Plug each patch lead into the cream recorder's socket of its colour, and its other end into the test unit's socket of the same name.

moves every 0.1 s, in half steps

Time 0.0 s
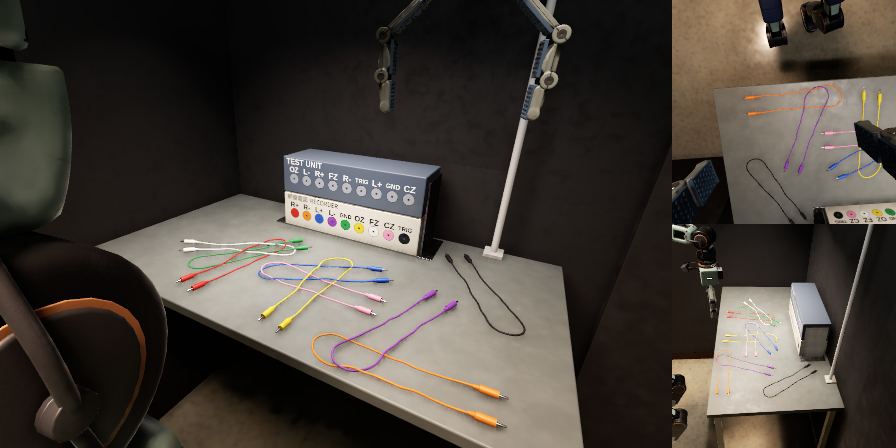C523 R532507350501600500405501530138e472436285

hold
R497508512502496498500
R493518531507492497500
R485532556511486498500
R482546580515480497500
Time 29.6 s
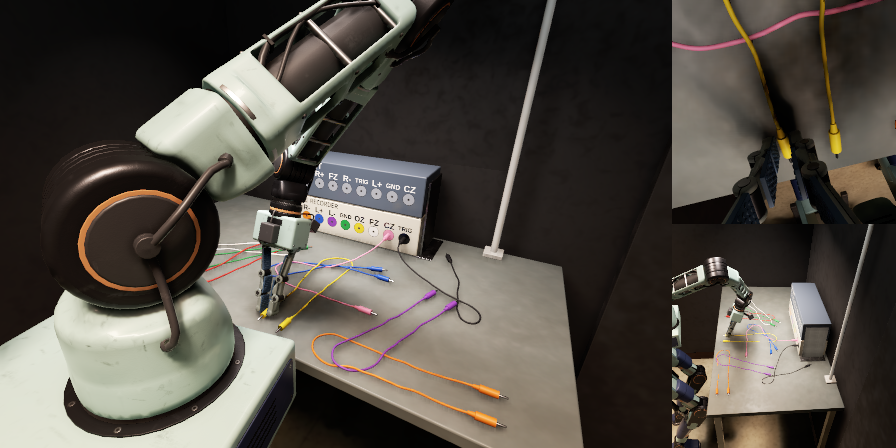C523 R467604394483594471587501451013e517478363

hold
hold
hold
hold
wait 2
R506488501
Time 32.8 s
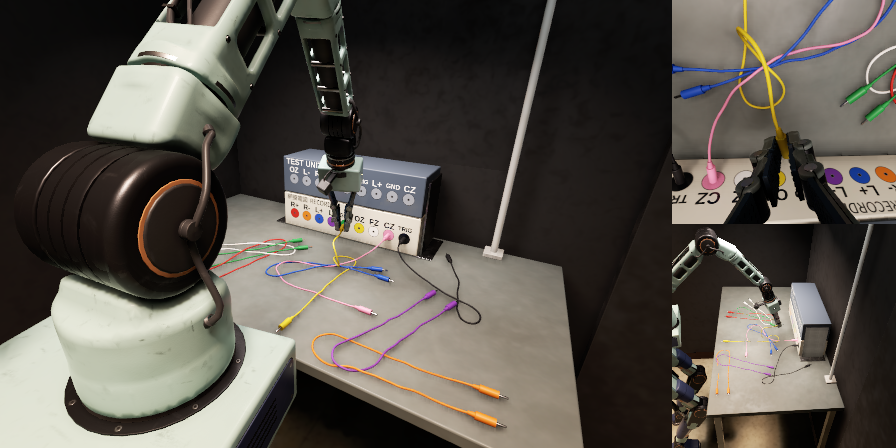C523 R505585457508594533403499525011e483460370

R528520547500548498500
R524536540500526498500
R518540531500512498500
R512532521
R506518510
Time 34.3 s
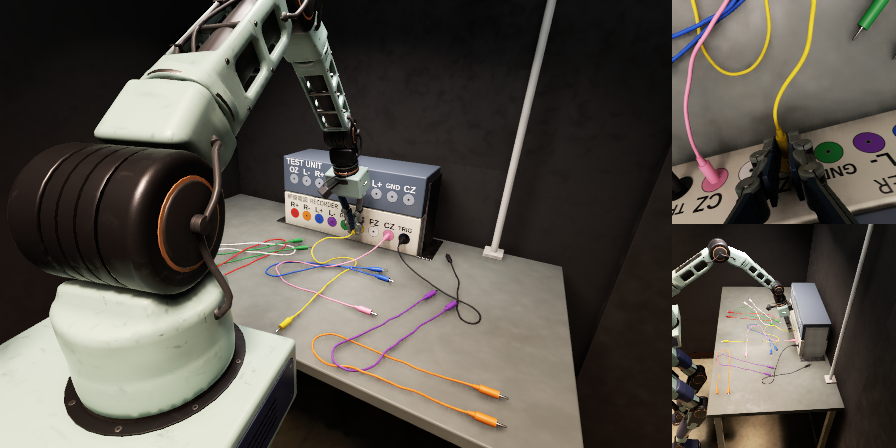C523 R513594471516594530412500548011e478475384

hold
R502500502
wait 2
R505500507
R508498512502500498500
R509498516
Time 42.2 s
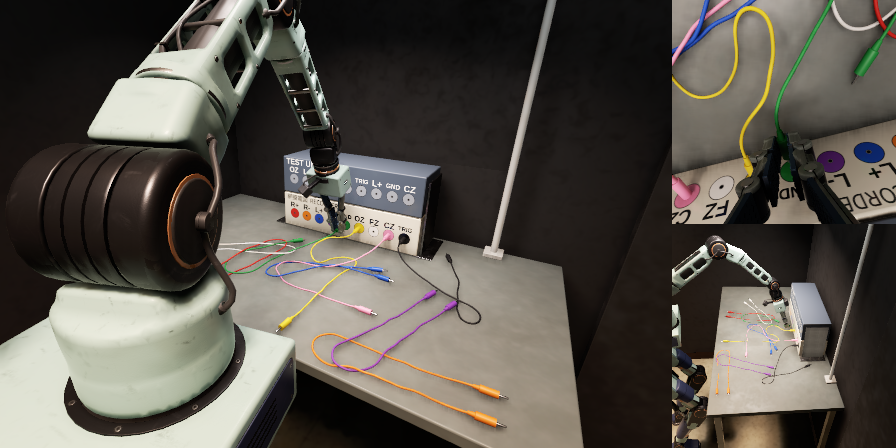C523 R501594473517594530412500548011e471474384

R509502516
R507500516
R507500514
R509500514502500498500
R513498523
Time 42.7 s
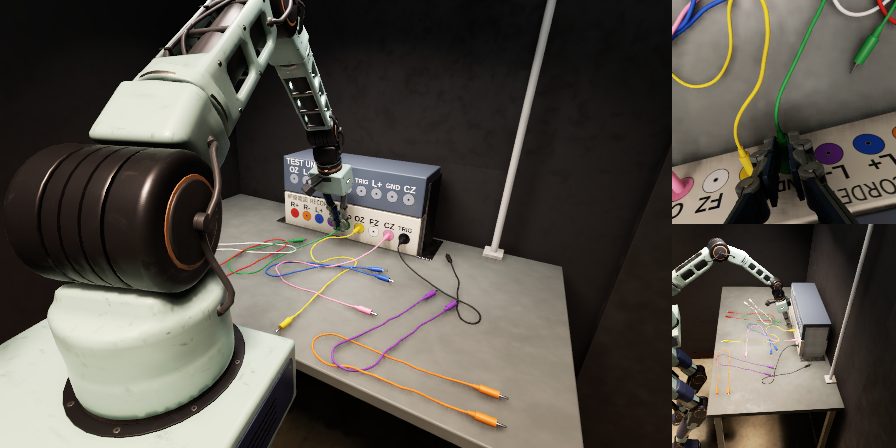C523 R503594476517594530412500548011e472476386

R516498528505500497500
R513496523
R513496523
R514496522
R512496521
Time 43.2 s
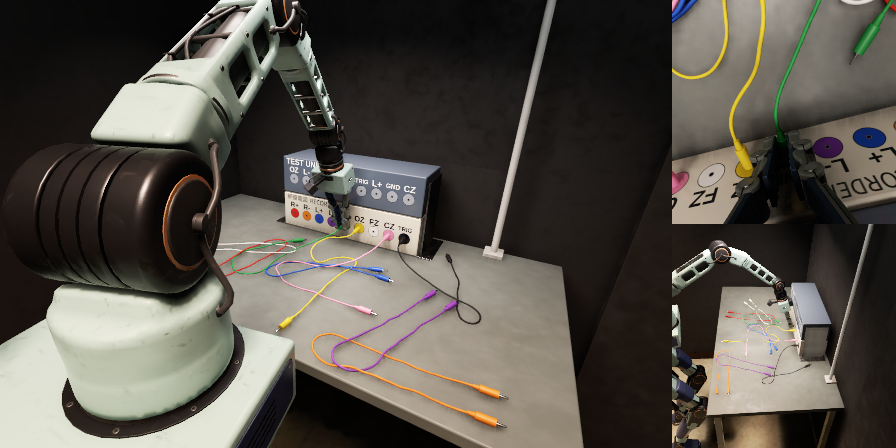C523 R504594478516594529412501548011e473479387

R509496514
R505498507504500499500
R502500502
R498500498502500500500
R498500498500500500500
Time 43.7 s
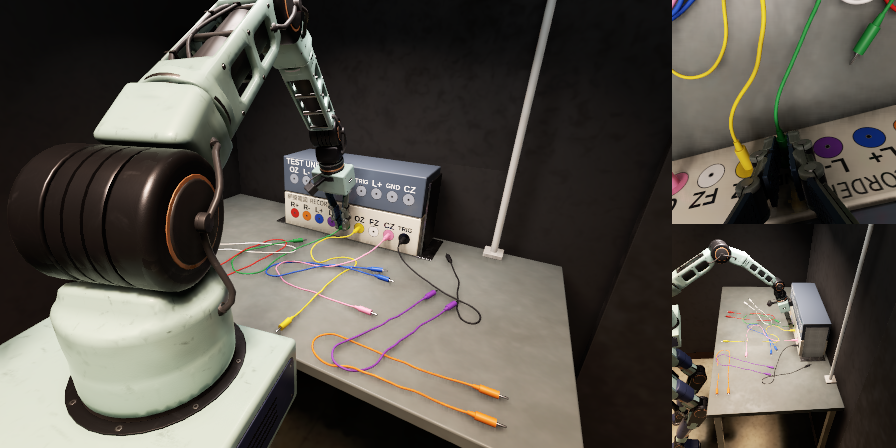C523 R504594478516594530412500548011e473478387

hold
hold
R498500498500500500515
hold
hold
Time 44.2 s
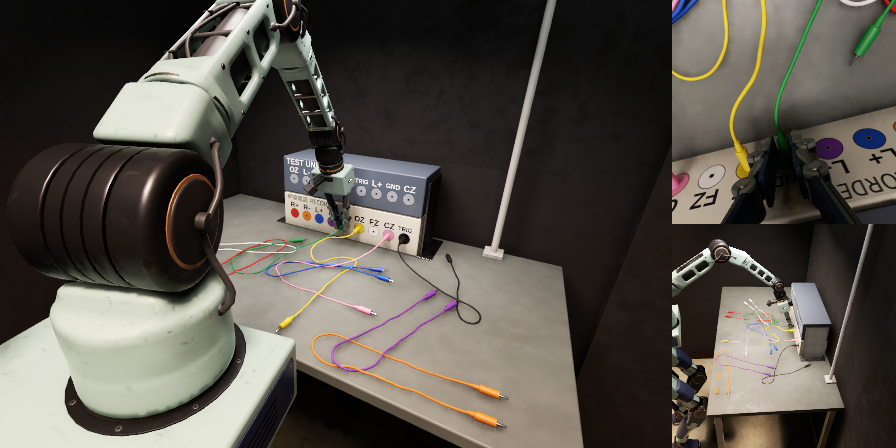C523 R503594477516594530412500548022e473478387

hold
hold
hold
R499490496
R494472488
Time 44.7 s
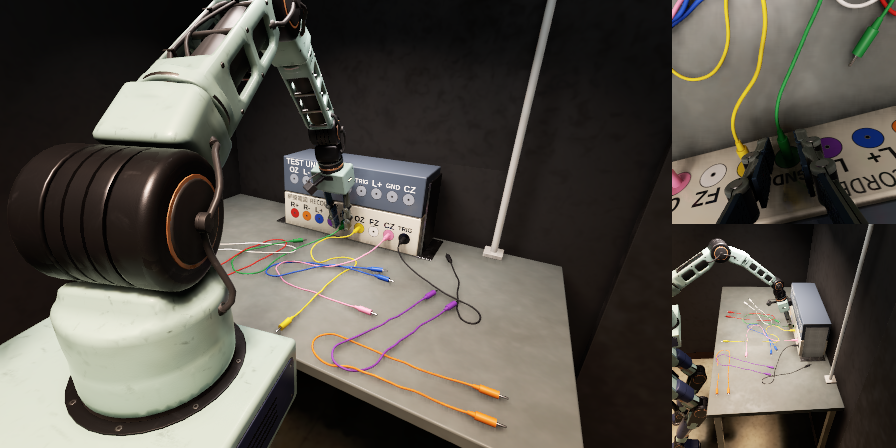C523 R503592477516594530412500548026e473477386

R479456483500492500500
R454448477500478500500
R428460475498460500500
R404486478498442500500
R389506483500430502500
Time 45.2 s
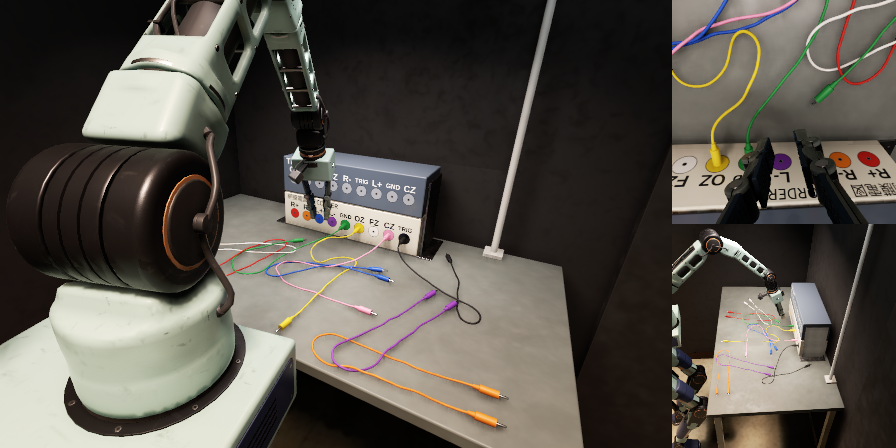C523 R485584471505594534401501514026e472465378

R381510483500424502500
R385508484498426502500
R381508483498426502500
R385510482500428502500
R383508482500426502500
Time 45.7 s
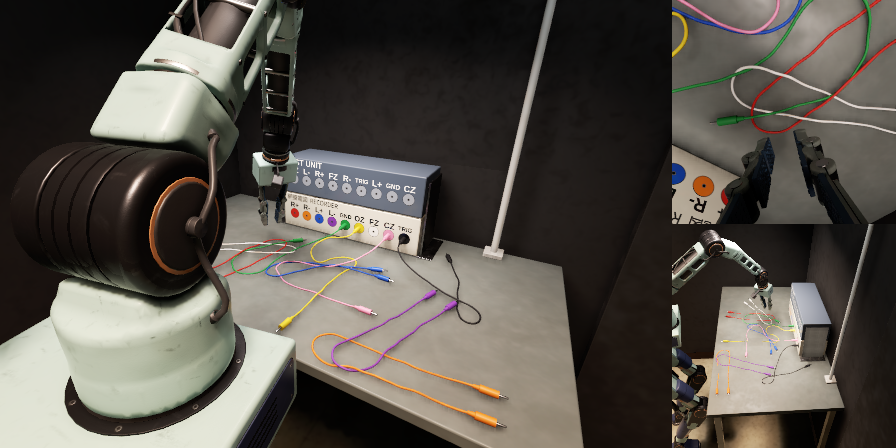C523 R453586466482594529415501447026e478466376

R385508482500426502500
R383508482500426502500
R387508481500428502500
R386508480498426502500
R391508483498430502500
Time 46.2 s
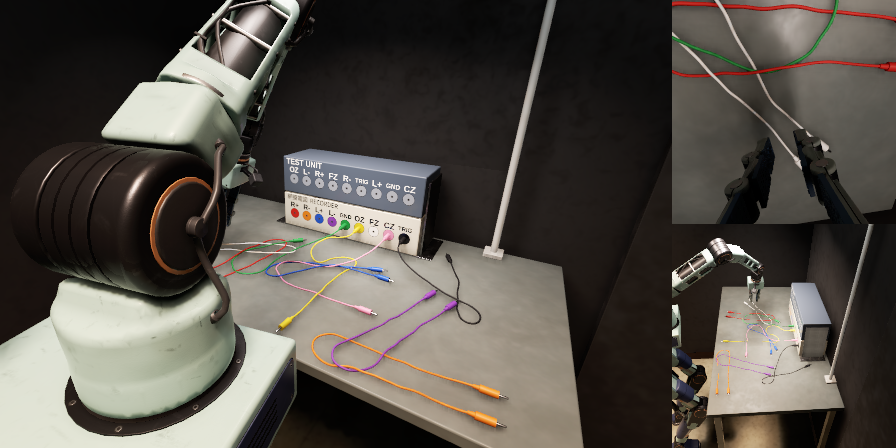C523 R421588461468594510470500405026e478476384

R399508485500436502500
R415506485502446502500
R437504488502460500500
R464502494500478500500
hold
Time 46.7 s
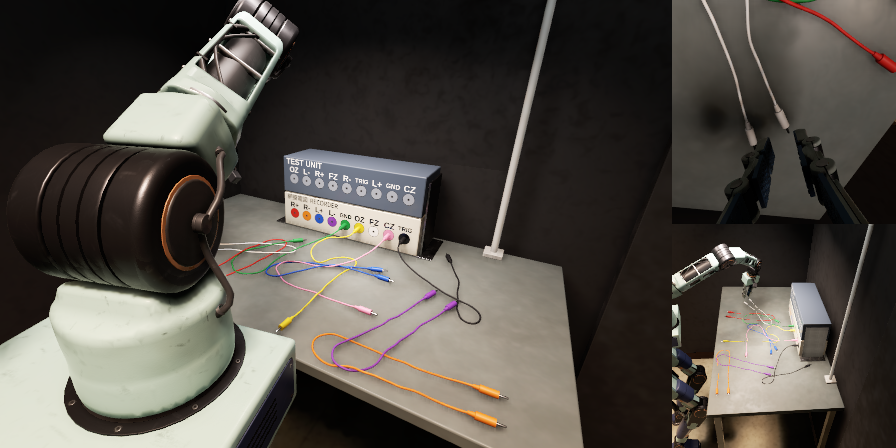C523 R404589458466594497507500400026e470486392

R498502500500498502500
hold
hold
R498522500500494500500
R496548499500486500500
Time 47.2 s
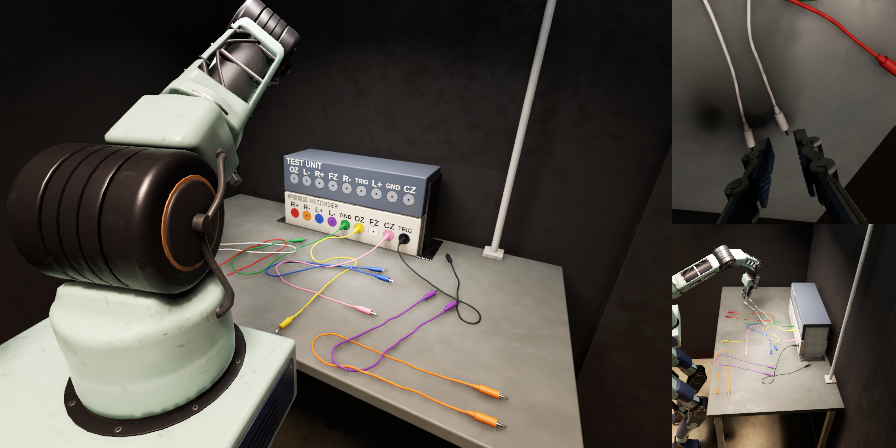C523 R404592458466594496511500401026e470488392

R494562501500484500500
R496558499500488500500
R498544498
R500530500
R500514500
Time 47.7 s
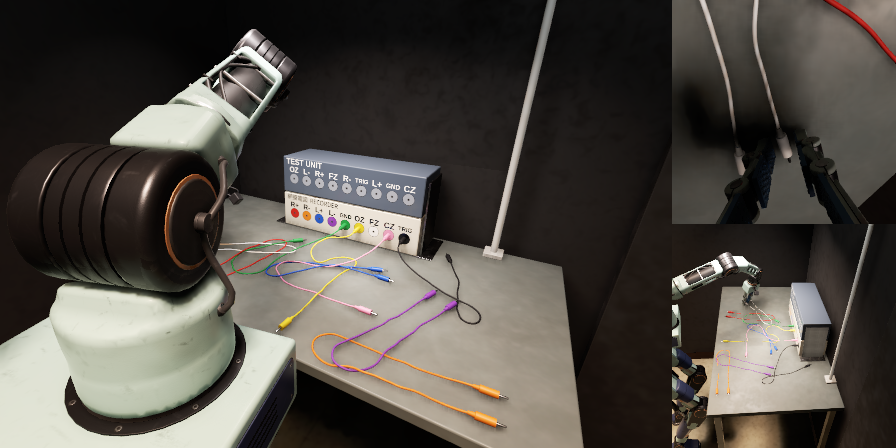C523 R403604458466594494518500402025e469498396

hold
hold
R502508500500500500490
R500508500500500500490
R500508500498500500490
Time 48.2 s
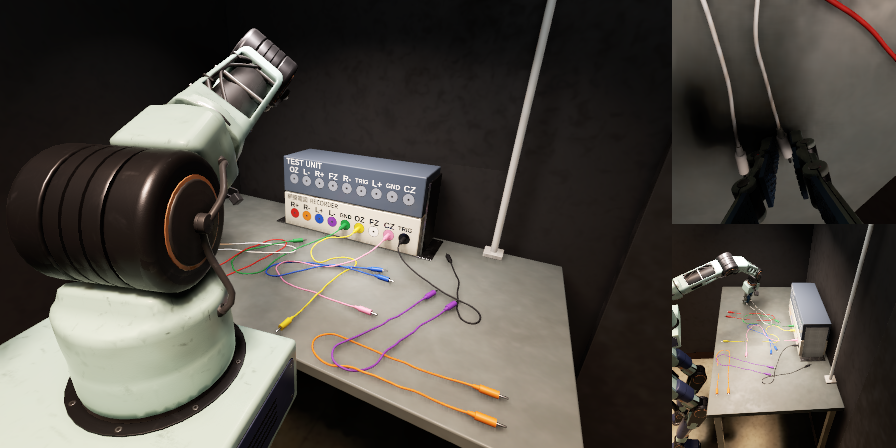C523 R403604458466594494518501402016e469498396

R500506498498500500484
hold
hold
hold
hold
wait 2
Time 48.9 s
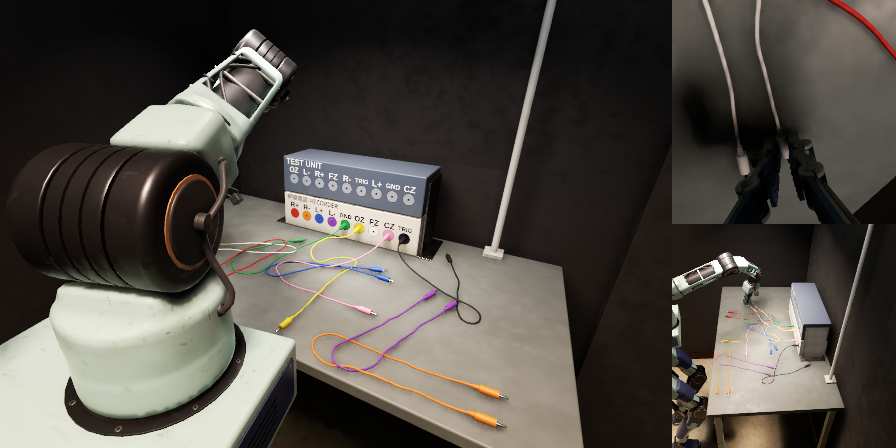C523 R403604458466594494518501402011e469498396

R507484495
R515458497
R524428501500504500500
R537418500500510500500
R566432499500530500500
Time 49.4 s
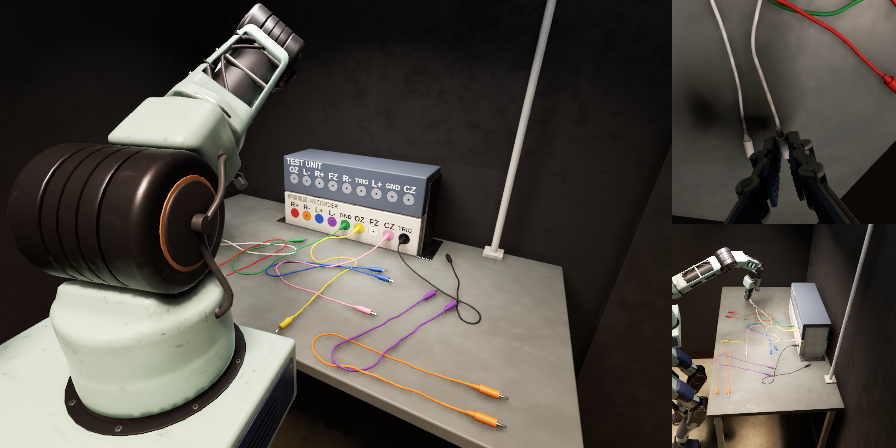C523 R408591458466594496515501401011e473488392

R593456498498550500500
R611478499498562500500e561440448
R619494498500568500500
R621502499500570500500
R623500499498572500500
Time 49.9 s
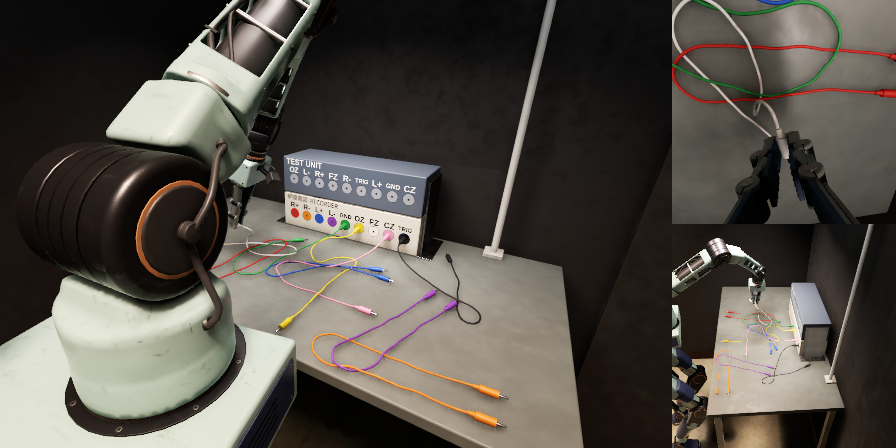C523 R438585457468594515458500409011e487472378

R624500497498574498500
R621500499500572498500
R621500499500572498500
R622500497498572498500
R620500496498572498500
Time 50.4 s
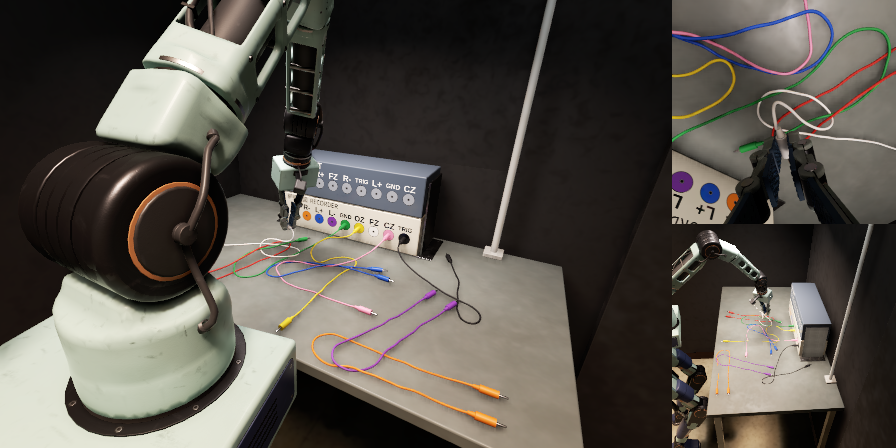C523 R472585457485594531409499458011e488462369

R621500499500572498500
R626500498500574498500
R622500497500572498500
R619502498500572498500
R613506501500566498500
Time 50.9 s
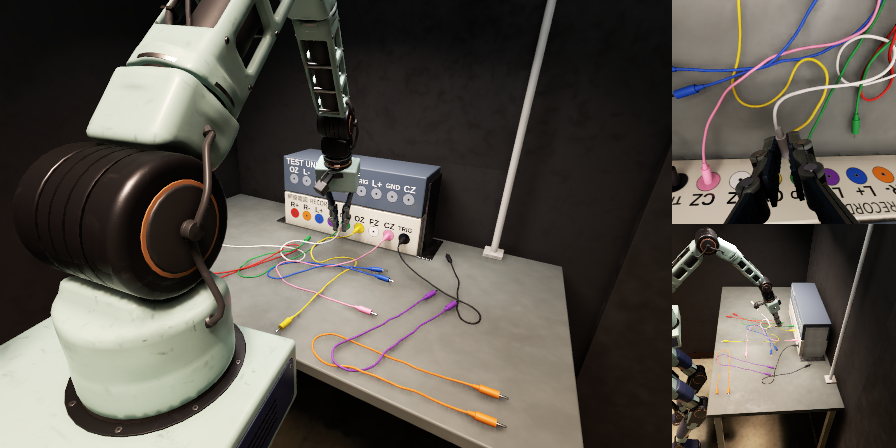C523 R506585456508594533403499526011e483461370

R586520511498546498500
R557534521498526498500
R533540526500512498500
R516534522
R506518512
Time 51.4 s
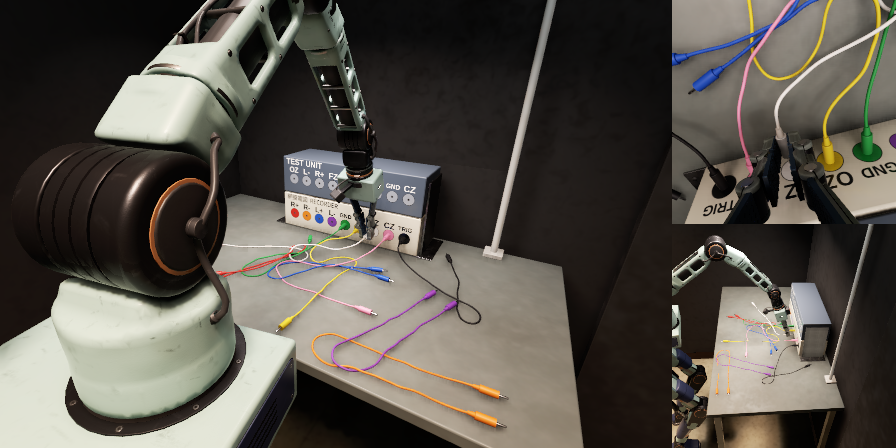C523 R521593461516594530413500548011e483470378

hold
hold
hold
hold
R505500507
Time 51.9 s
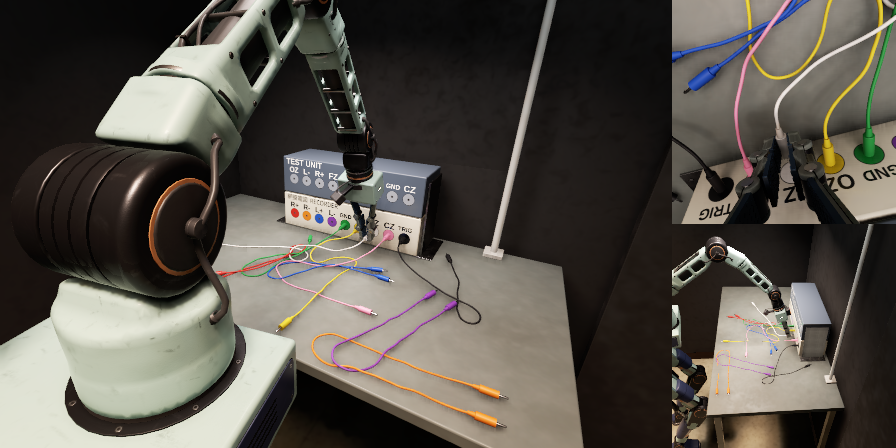C523 R521594462516594530412500548011e484471379

R509500516
R509500516
R509500514
R509498514
R509500516
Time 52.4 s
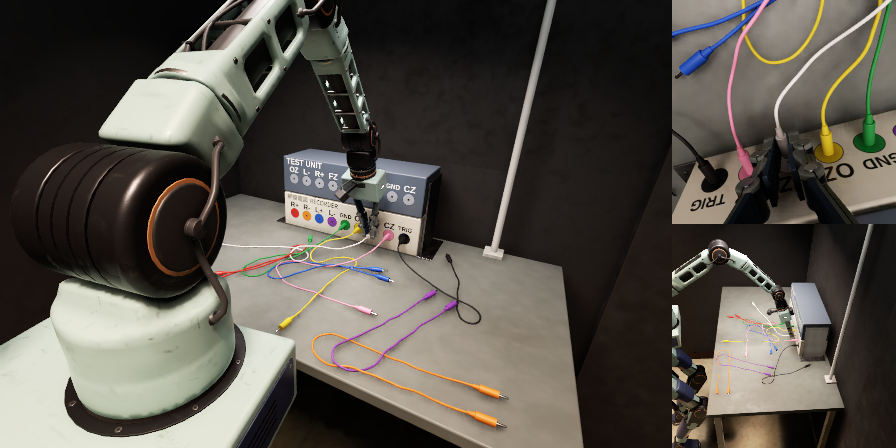C523 R523594466516594530412500548011e485473381

R510498521502500498500
R513496523505500497500
R515496526
R514494528507500497500
R511494523
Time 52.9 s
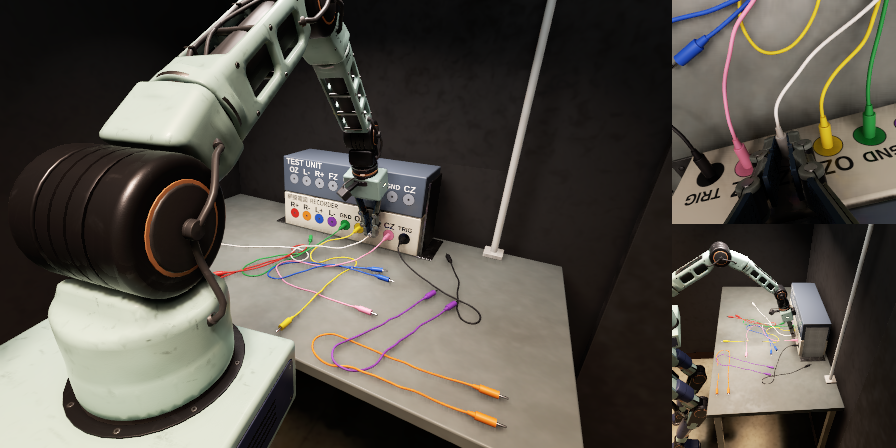C523 R524594468516594529412500548011e486476382

hold
R509496516507500497500
R504498509505500497500
R502500502502500498500
R498500500
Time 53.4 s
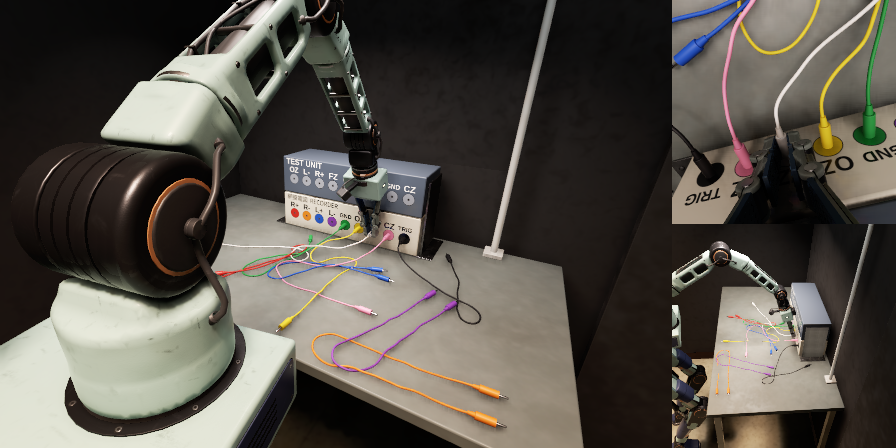C523 R524594468516594529412500548011e485476382

R498500498
hold
hold
R498500500500500500515
hold
hold
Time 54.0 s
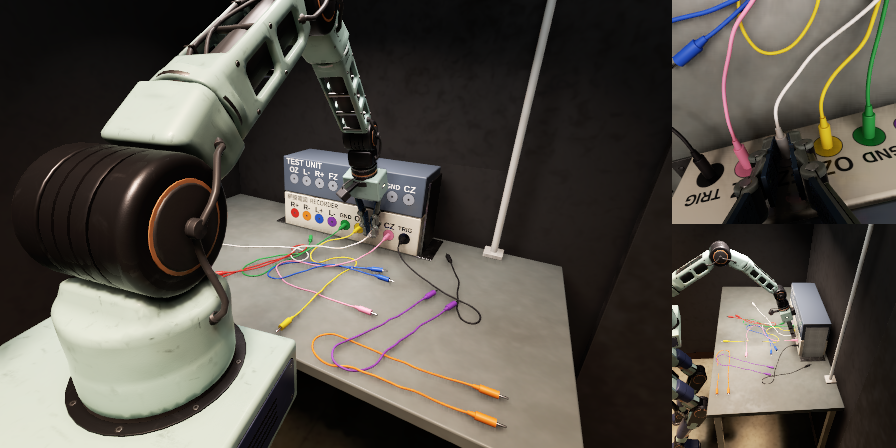C523 R524594468517594530412500548018e485475382

hold
hold
hold
R499488496
R496470489
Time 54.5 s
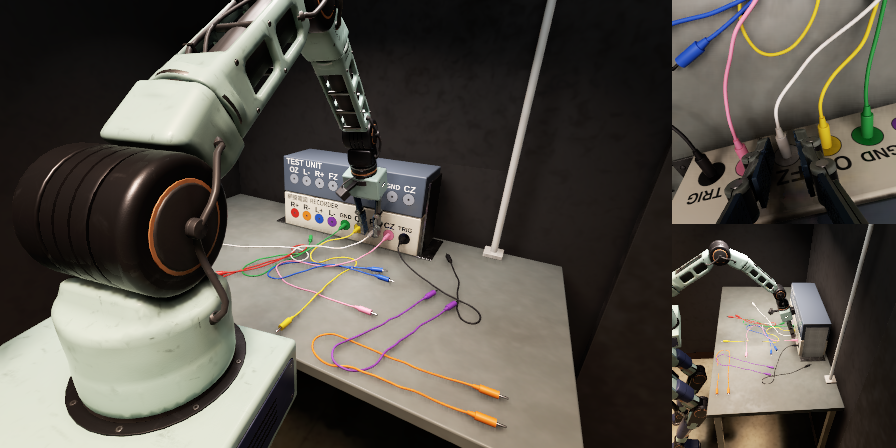C523 R523592467517594530412500548026e485474381

R480454479500492500500
R456452467500476500500
R431462462500456500500
R413488460498440502500
R402506461498430502500
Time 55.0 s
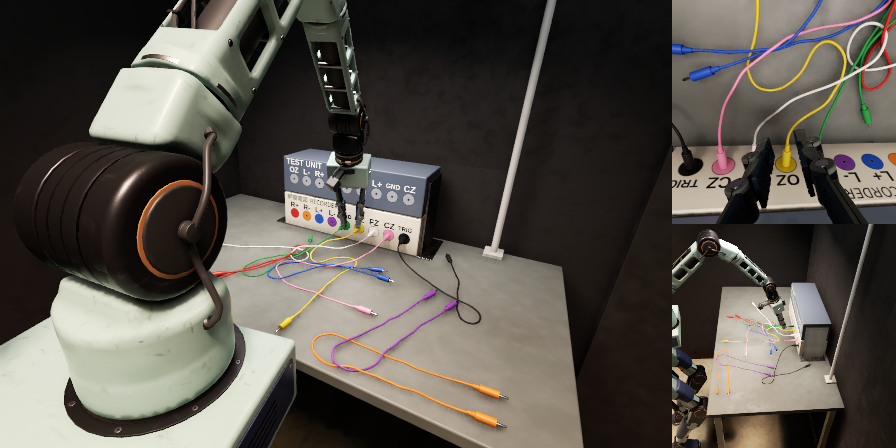C523 R507584458505594534401500514026e486462370

R396510460498424502500
R395508458500424502500
R395508458500426502500
R394508460500424502500
R396508460497426503500
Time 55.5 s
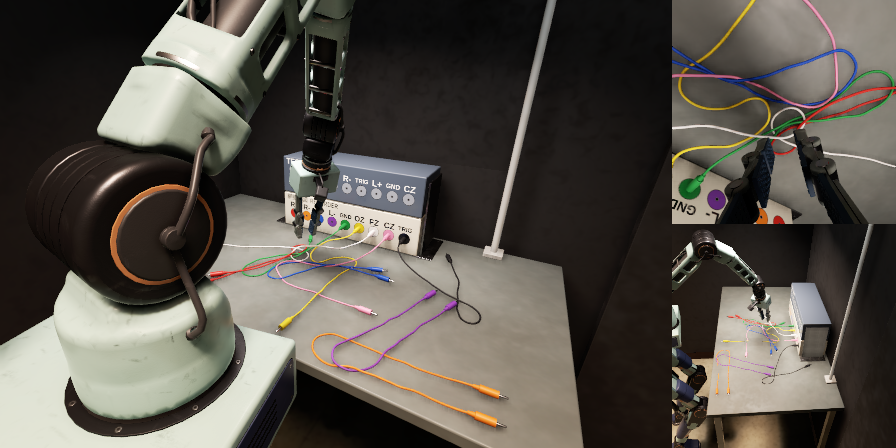C523 R478585446482594529416501446026e494459362

R397510458497426503500
R395510458500424502500
R399508459500426502500
R397508458498426502500
R405508460498430502500
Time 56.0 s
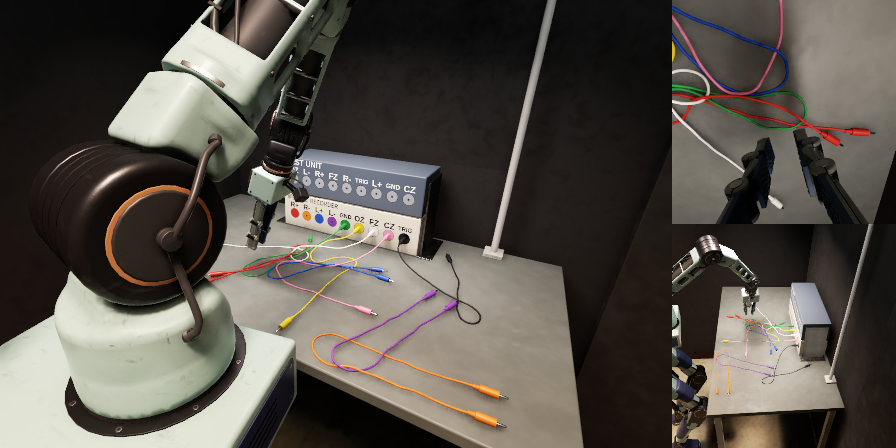C523 R450588435468594510471500404026e498464365

R408508461500432502500
R425506469500444502500
R446504477500460502500
R470502487500478502500
R487500495
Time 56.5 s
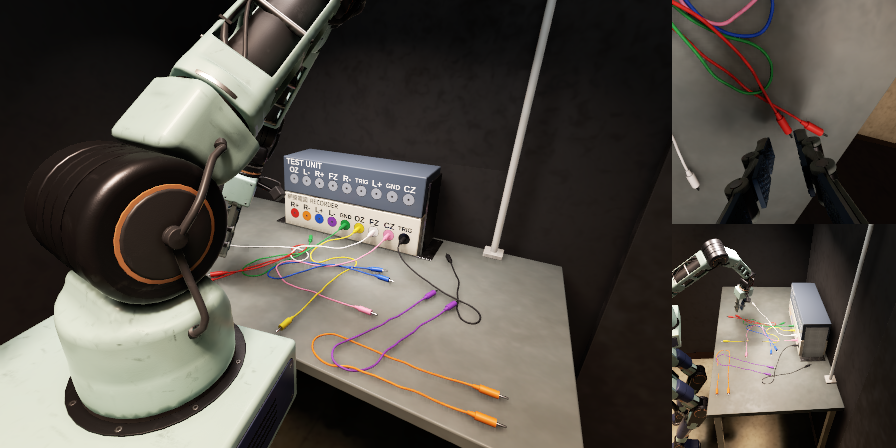C523 R435589428466594497510500400026e496469372

hold
hold
R502500500500500500500
R494508499500496500497
R479520495500488500500
R465532492500482500495
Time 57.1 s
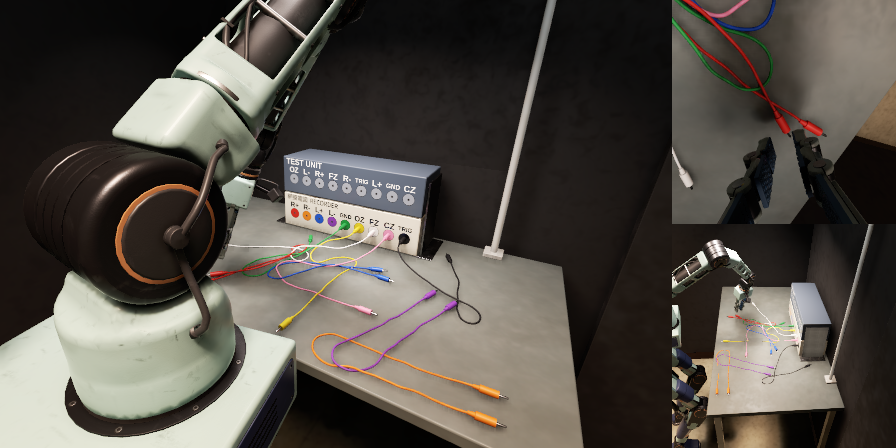C523 R433591428466594495514500401023e496471374

R455540490500476500500
R461546491500478498500
R477546495500486498500
R488538497500492500500
R496528499
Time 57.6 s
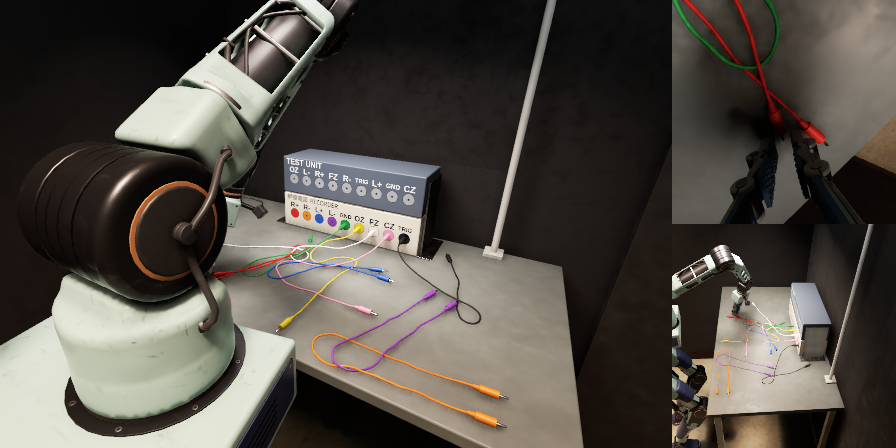C523 R424602426468594489530500405018e491480382

R506516501
R516506504
R527504506
R531504507
R529504509
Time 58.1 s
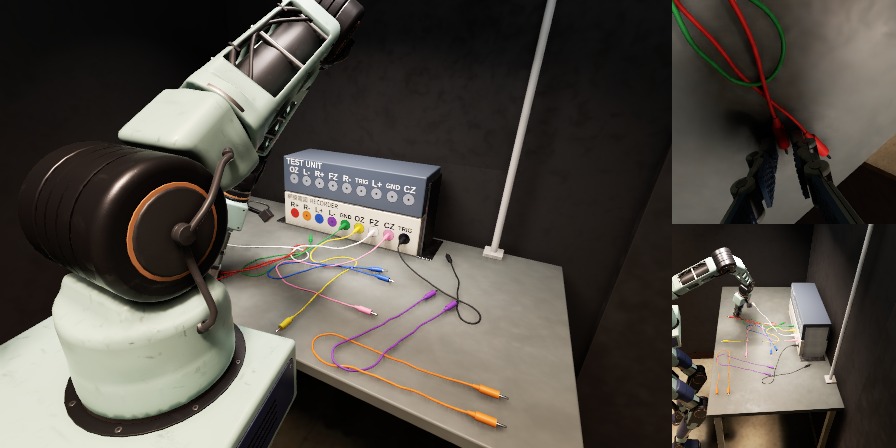C523 R428604427467594490530500405018e494481382

R527504508
R521504507
R510506502
R502506500
R500506498
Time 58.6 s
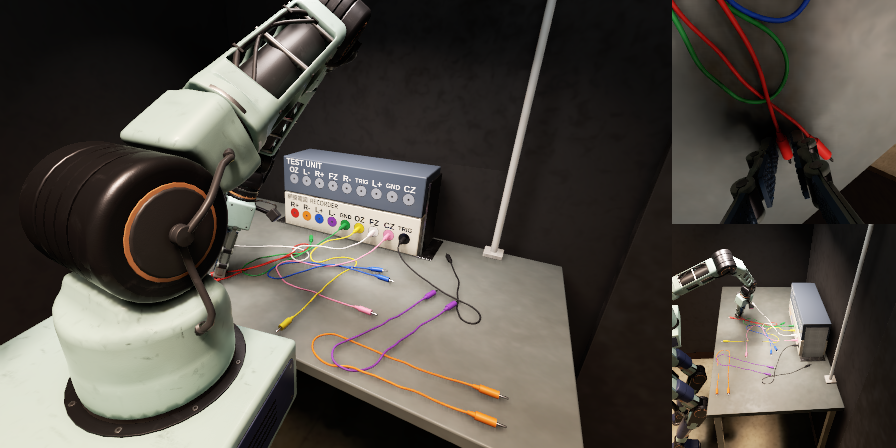C523 R431604428467594490530500405018e495482382

hold
hold
R502506498498502500491
R500506498498502500491
R500506498498500500483
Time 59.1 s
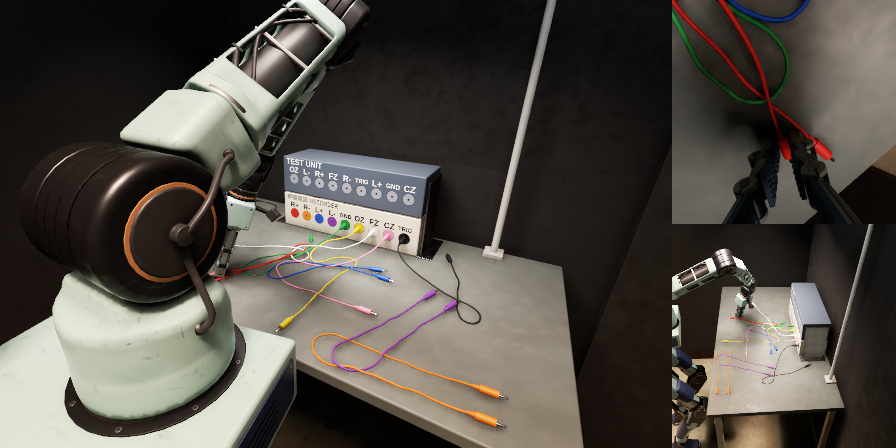C523 R431604429467594490529501404012e495481382

hold
hold
hold
hold
hold
R504484501
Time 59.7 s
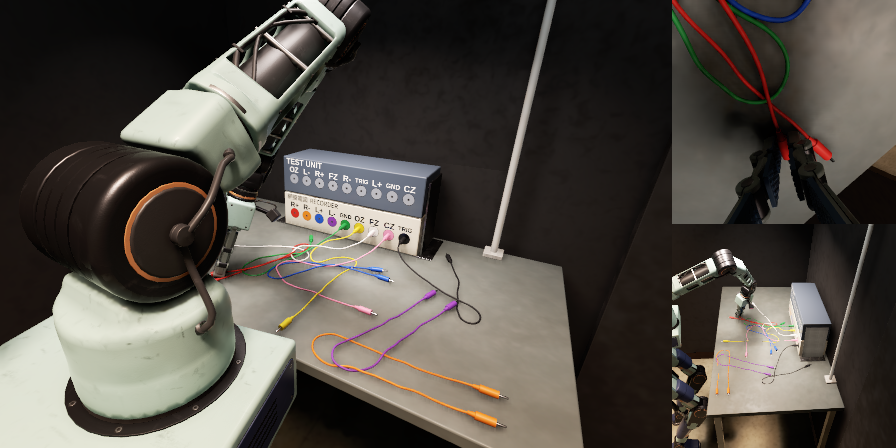C523 R432604428467594490530500405010e495482382

R506460508
R508430520500504500500
R510418527500512500500
R519432543500534500500
R524454557500556500500
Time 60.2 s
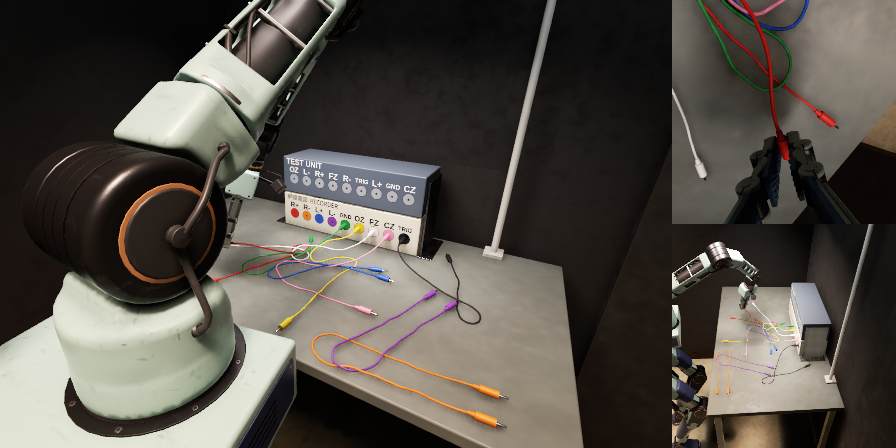C523 R435586437466594496511500401010e495473376

R527478563500570500500
R525494563502574500500
R527500563502576498500
R527500562500576498500
R527500562500576498500
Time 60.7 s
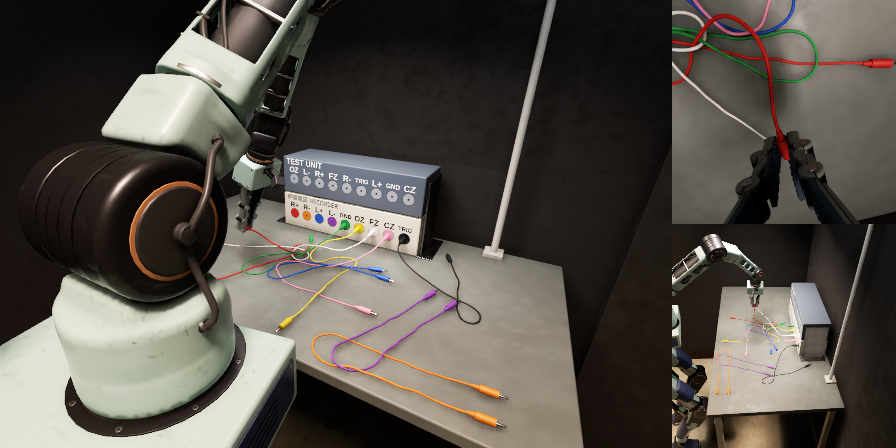C523 R442585454471594518445499417010e488467374

R527502562502576498500
R529500564502576498500
R528498560500574498500
R528498560500576498500
R528498560502576498500
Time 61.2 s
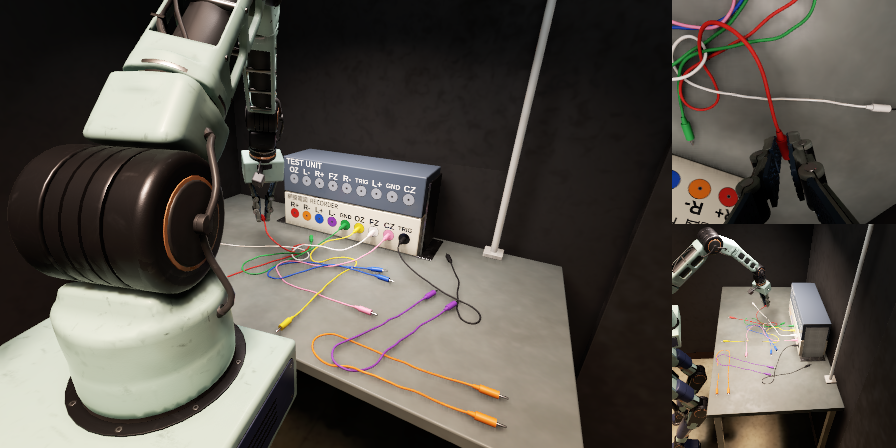C523 R450585470490594533404499474010e470465378

R527500562502576498500
R529502562500576498500
R528502560500576498500
R528506558500570498500
R525522553500550498500
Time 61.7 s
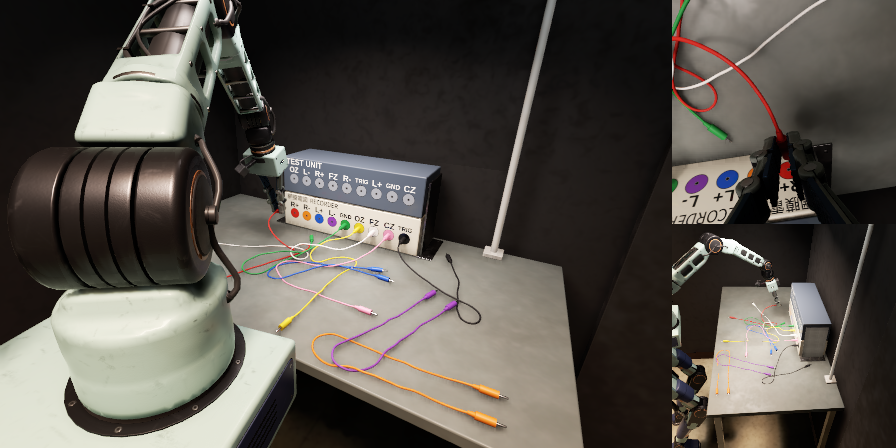C523 R458586487513594531408500540010e451477386

R523538544500528498500
R517540535502514498500
R513532523
R508518512
hold
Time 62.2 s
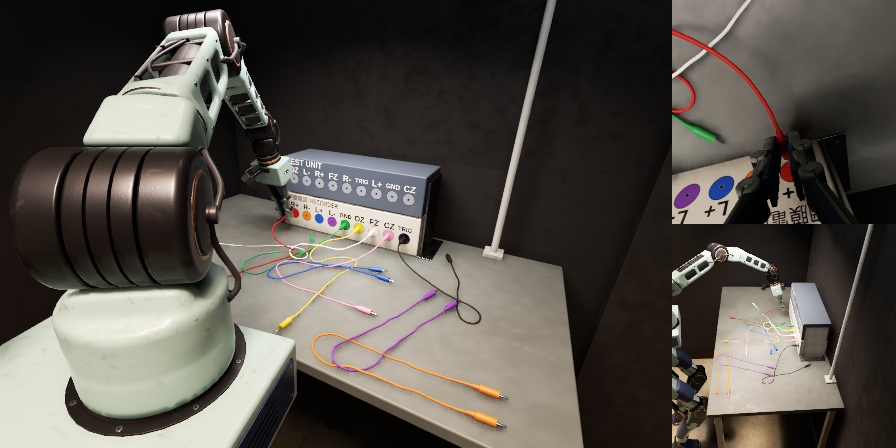C523 R461594494517594530412500548010e449490393

hold
hold
R503502505
R506502510
R508502512
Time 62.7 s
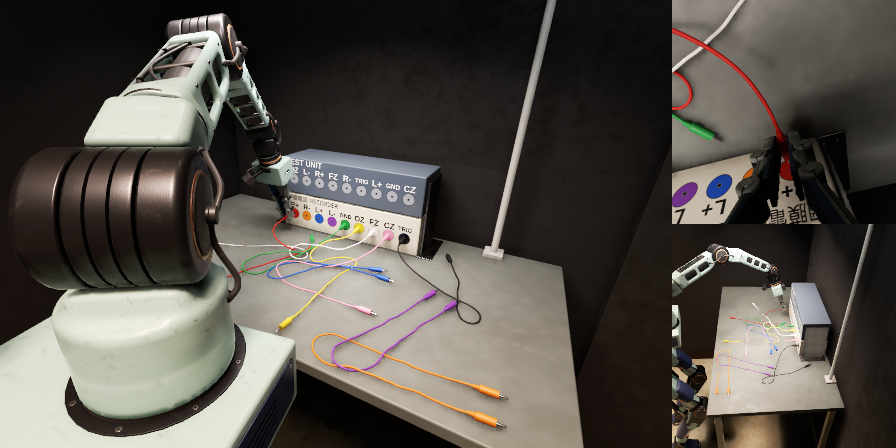C523 R462594495517594530412500548010e450491394

R507500514
R509500514
R509500516
R513498523504500499500
R513496523505500497500
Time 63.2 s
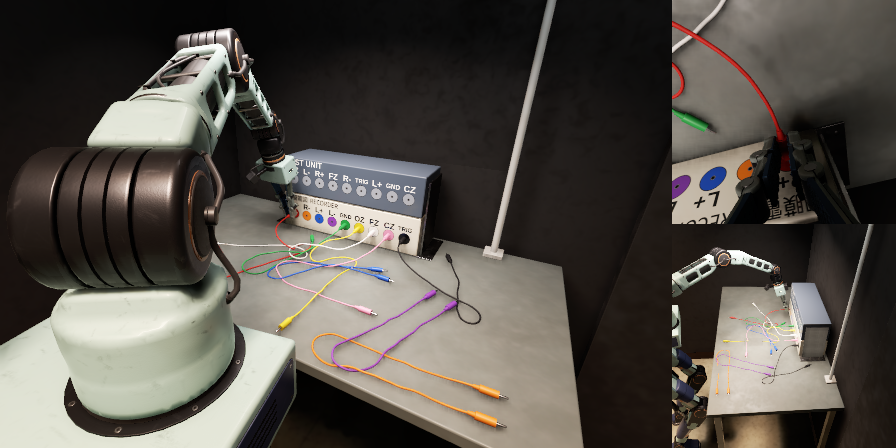C523 R464594498516594530413500548011e452496396

R513496523
R514496528507498497500
R512496521
R512496521507500497500
R507496514504500499500
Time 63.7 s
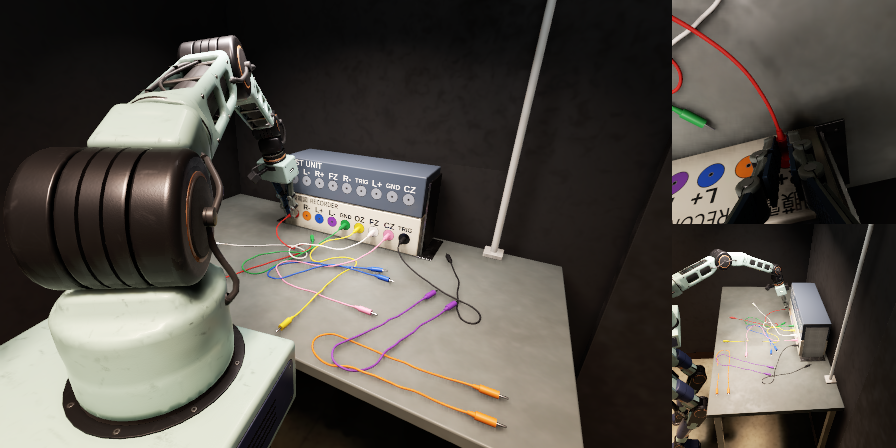C523 R464594499517594529412501548011e452498396

R505498507
R502500502504500501500
R498500498500500500500
hold
hold
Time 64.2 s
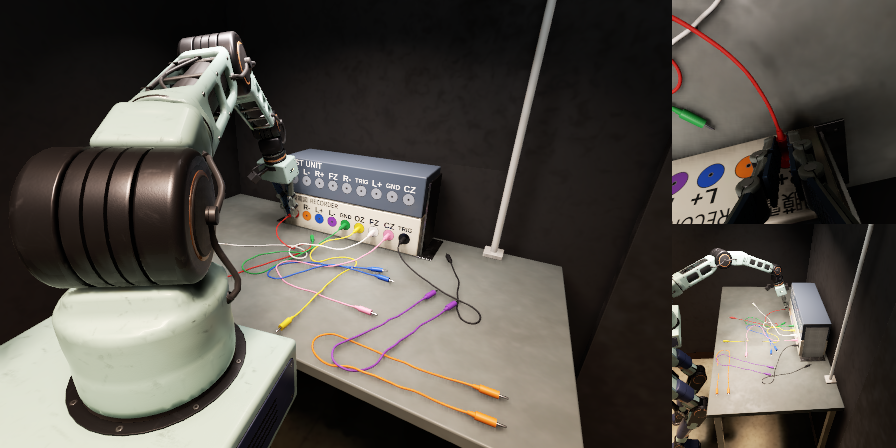C523 R464594499516594530412500548011e452496396

hold
hold
R498500498500500500515
hold
R498500498
hold
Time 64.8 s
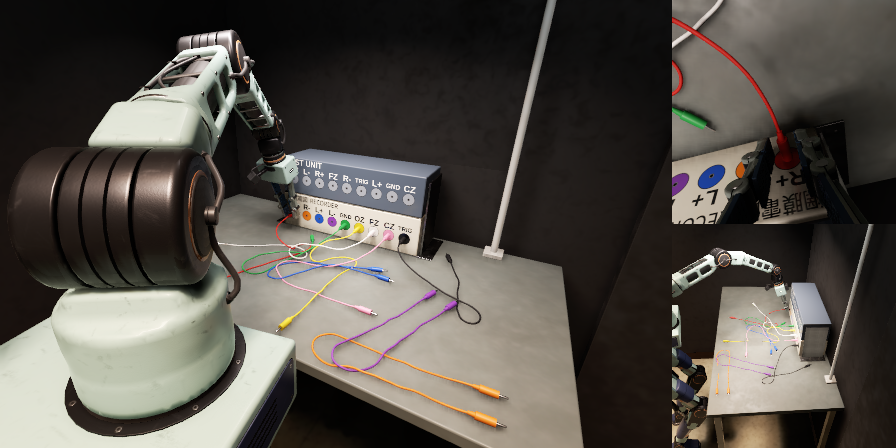C523 R464594499516594530412500548026e452496396

hold
hold
R498490498
R496474491
R501460478500494500500
R513452462500480500500
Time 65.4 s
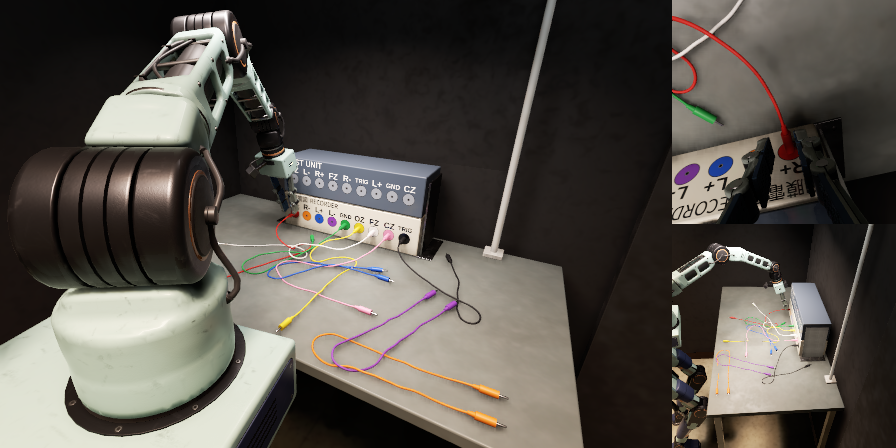C523 R464588495515594531410500544026e452490393

R536468451500462502500
R560496444498444502500
R570518444498438502500
R565520449500442502500
R553514457500450500500
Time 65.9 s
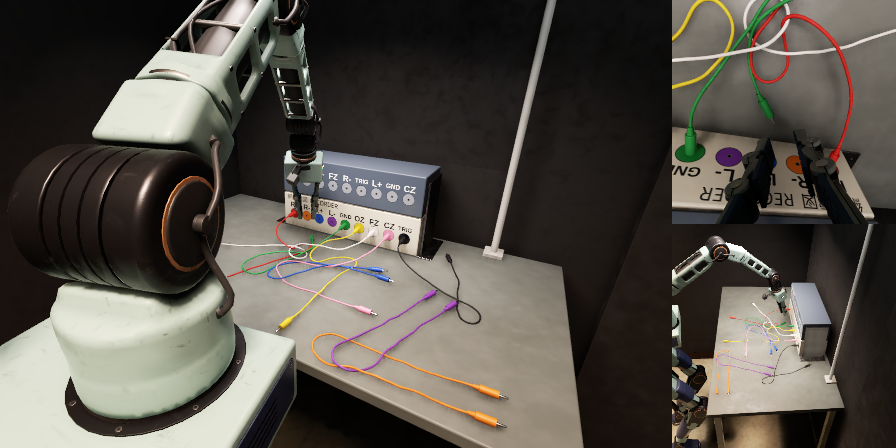C523 R480588481498594535400500495026e474474384

R535508471500464500500
R520506484498478500500
R510504492
R502502498
hold
hold
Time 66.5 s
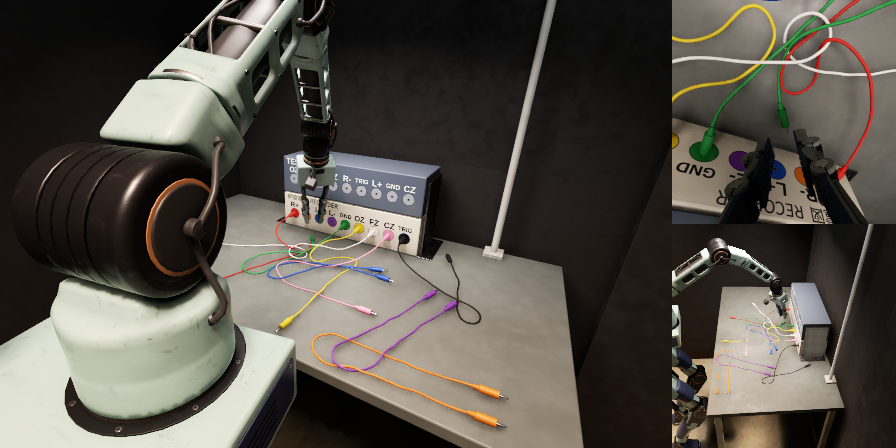C523 R484589478494594534402500482026e483474381

R498526502500504500500
R496550501500506500500
R496562501500506500500
R498558502500506500500
R498546502
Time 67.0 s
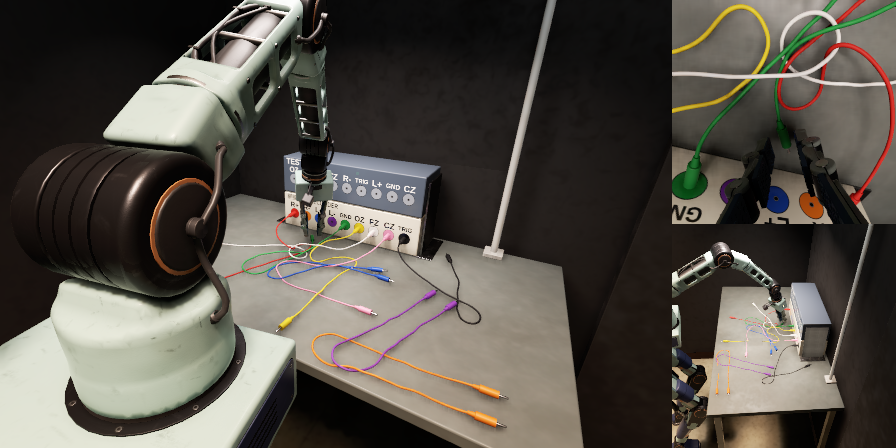C523 R483601478495594534401500486026e482480386

R500532502
R500514500
R500508500500500500490
R500508500500500500474
hold
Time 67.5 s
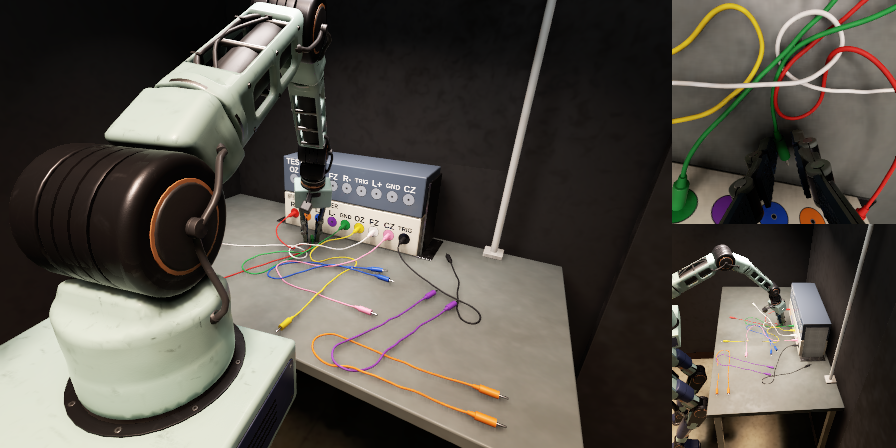C523 R482604478495594534401499486014e482482387

R506506499
hold
hold
hold
hold
R509486498
